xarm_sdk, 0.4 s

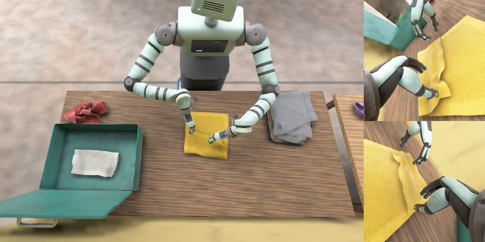R 522 -95 65, 15 -1 -99, 93 34 14, 26, tips 13 20 105, 18 59 105, 3 59 106. L 587 54 65, 5 0 -100, -26 97 -1, 59, tips 12 -3 105, 18 -75 105, 4 -76 105. Base. Camera 854 -129 1135, -33 -1 -94, -1 100 -1
right.set_servo_cartesian([522.0, -94.8, 65.2, 172.0, 3.6, 109.7])
right.set_gripper_position(276)
right.move_thumb(12.8, 20.1, 104.7)
right.move_index(17.7, 58.6, 105.3)
right.move_middle(3.5, 59.0, 105.6)
left.set_servo_cartesian([586.8, 54.4, 65.3, -179.3, 3.1, -165.0])
left.set_gripper_position(625)
left.move_thumb(12.3, -3.3, 104.6)
left.move_index(17.9, -74.6, 105.3)
left.move_middle(3.8, -75.6, 104.9)
base.move(0.0, 0.0, 0.0)

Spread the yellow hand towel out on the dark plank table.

right.set_servo_cartesian([517.9, -94.4, 42.9, 174.3, 0.5, 96.5])
right.set_gripper_position(279)
right.move_thumb(12.4, 19.6, 105.0)
right.move_index(17.6, 58.9, 105.3)
right.move_middle(3.5, 59.2, 105.7)
left.set_servo_cartesian([592.5, 47.1, 43.1, -179.7, 0.5, -161.7])
left.move_thumb(13.1, -4.0, 104.5)
left.move_index(17.9, -74.9, 105.3)
left.move_middle(3.8, -75.3, 104.9)
base.move(0.0, 0.2, 0.0)
